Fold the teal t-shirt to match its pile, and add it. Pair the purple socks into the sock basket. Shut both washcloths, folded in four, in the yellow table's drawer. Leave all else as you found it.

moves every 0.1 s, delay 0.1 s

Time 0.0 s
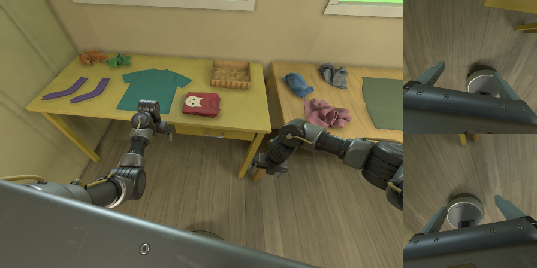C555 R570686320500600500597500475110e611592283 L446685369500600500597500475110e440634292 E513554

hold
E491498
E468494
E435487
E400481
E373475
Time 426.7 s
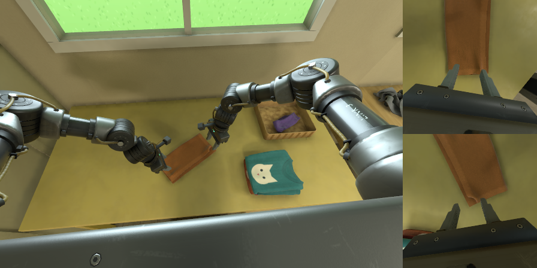C558 R511680342477597494460496592051e572575326 L461680321525595517541505409051e391578305 E494557

R494497486497518503503 L496497524496518506503
R492498487497518503500 L497499523496518506500
R492498489497518503500 L498499521496518507500
R492500490498518503500e508508496 L498500520497518507500
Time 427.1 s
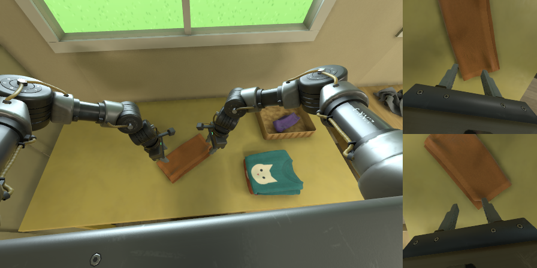C558 R509679337472596497484499599054e577578325 L459680330520598505516502401054e399572310 E494557

R491500491498518504503e507508496 L500499520498518507503e526497509
R490502492499518504500 L502502520500518507500
R488503493500518504500 L505504520501518506500
R486504494501518504500 L507506520502518506500
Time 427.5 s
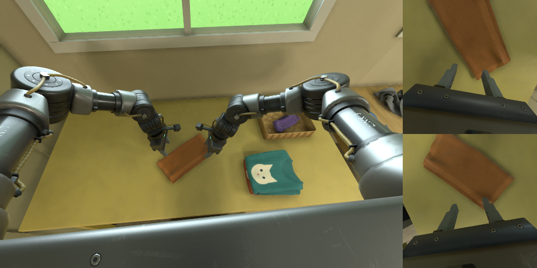C558 R504680334467594503510500599057e580582323 L460680338511599500490501400057e410571314 E494557

R485506494501518504500 L509507519502518506500
R484508495502519504500 L511508518502519506500
R485508496502518504503 L511508516502518506503e534511502
R486508497501518504500 L511508513502518506500e530514499
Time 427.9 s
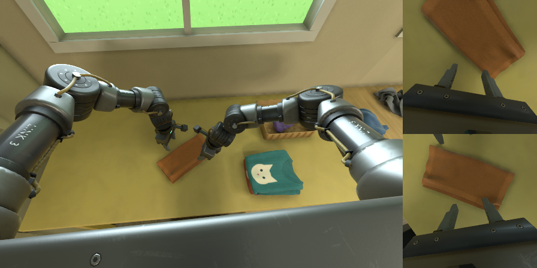C558 R498682332464592514535500594057e580589320 L463683346503600500465501406057e424571316 E494557

R487509497501518503500 L511509509502518506500e527515497
R486511498501519503500 L511511505503519506500e525515496
R486514497502519503500 L512514502504518505500e521516495
R486516497502519502500 L513516501504519504500e519517494
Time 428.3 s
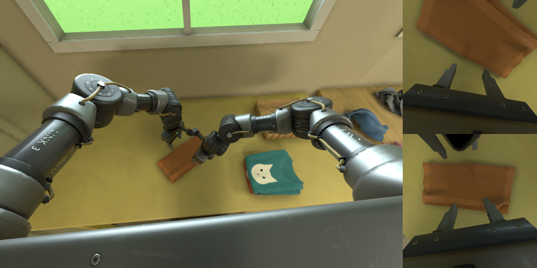C558 R493686331465591524558501581060e577597316 L468687349495600503442500419060e436577315 E494557

R488517498502518501500 L512517501504518504500e518518493
R490514500501515501500 L509515501503515503500e515515494
R494511500501511501500 L507511501502511502500e510511495
R498506500 L503506501
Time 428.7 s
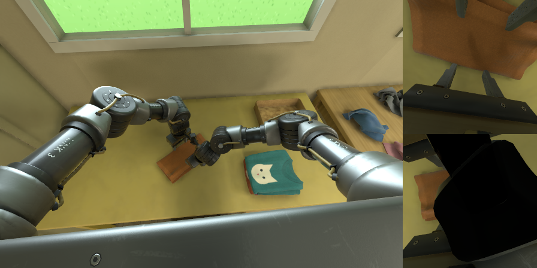C558 R488692331470589533575501566060e570605312 L472693350492599509425500434060e443584312 E494557

R499503499500502500500 L502502500501502501500
hold
hold
L499500499
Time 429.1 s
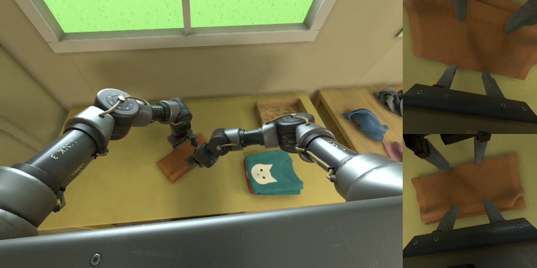C558 R488694331471589535578501563060e569607311 L473694350491599511422500437060e444585312 E494557

hold
hold
R500503500 L500503500
R500506500 L500506500
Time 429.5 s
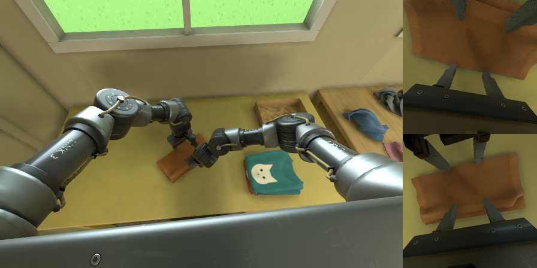C558 R488694331471589535578500563060e569607311 L473694350491599511423500437060e444585312 E494557

R500509500 L500509500e502511494
R500508500 L500508500e502512494
R500508500 L500509499e502512494
R500508500 L500508500e503509495
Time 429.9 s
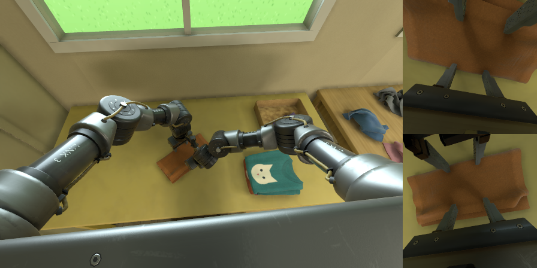C558 R488697331471589535578501563060e568608310 L473698349491599510423500437060e445589310 E494557

hold
hold
hold
hold
R500501500500500500493 L499501501500500500494
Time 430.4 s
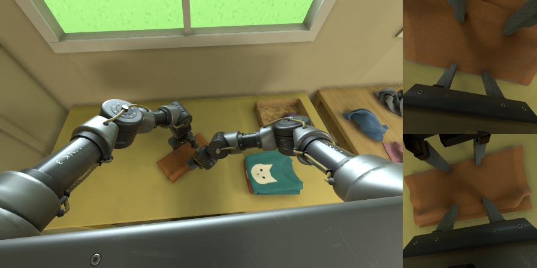C558 R488699331471589535578500563060e568609310 L473699349491599511423500437060e446591309 E494557

hold
hold
R500501500500500500504
hold
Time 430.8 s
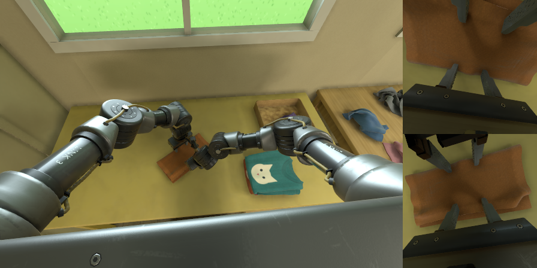C558 R488699331471589535578500563053e568609310 L473699350491599510423500437054e446591309 E494557

hold
R501501500500500500493 L500501501500500500493
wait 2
R500501500
R500501500499500500494 L499501500500500500494
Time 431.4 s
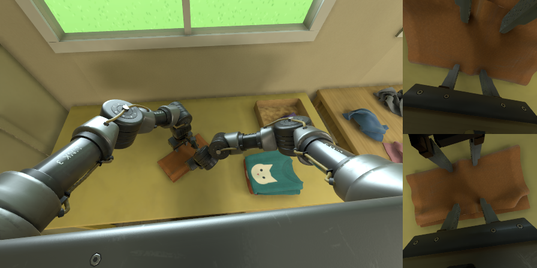C558 R488699331471589535578500563047e568609310 L473699350491599510423500437047e446591309 E494557

hold
hold
hold
R500501500500500500494 L499501501500500500494
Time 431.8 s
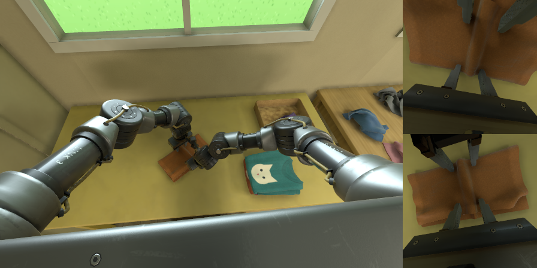C558 R488699331471589535577501563041e568609310 L473699349492599510423500437041e446591309 E494557

hold
hold
hold
R500501500500500500494 L500501500500500500494
hold
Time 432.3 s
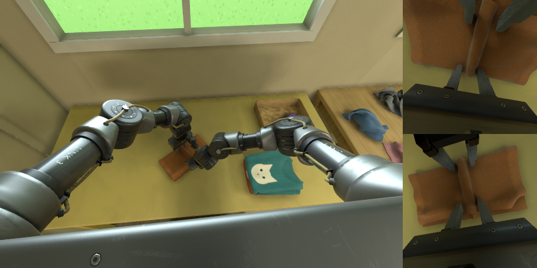C558 R488699331471589535577501563035e568609310 L473699350492599510423500437035e446591309 E494557

hold
R500501500500500500493 L499501501500500501493
hold
hold
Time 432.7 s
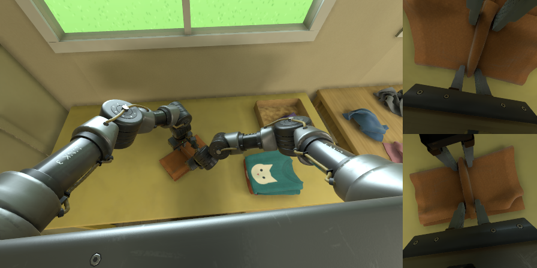C558 R488699331471589535577501563024e568609310 L473699350492599510423500437023e446591309 E494557

hold
R500501500499500499494 L499501500501500500494
hold
R499501500500500500500 L499501500500500500500
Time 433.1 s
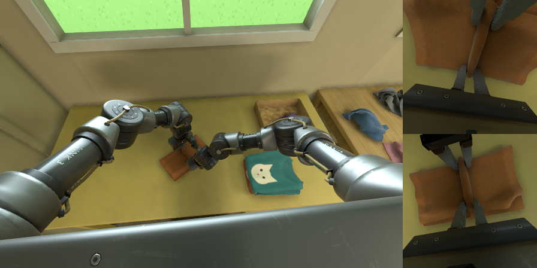C558 R488699331471589535577500563018e568609310 L473699350491599510423500437018e446591309 E494557

hold
R500501500500500500493 L500501500500500500493
hold
hold
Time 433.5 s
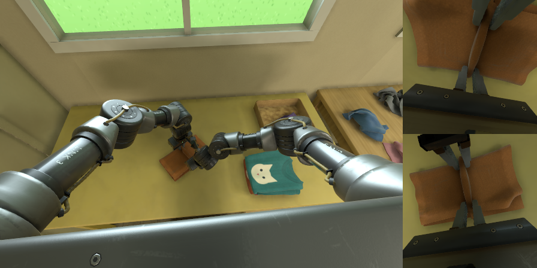C558 R488699331471589535577500563014e568609310 L473699350491599511423500437014e446591309 E494557

hold
R500501500500500500493 L499502500500500500493
hold
L499502500500500500497
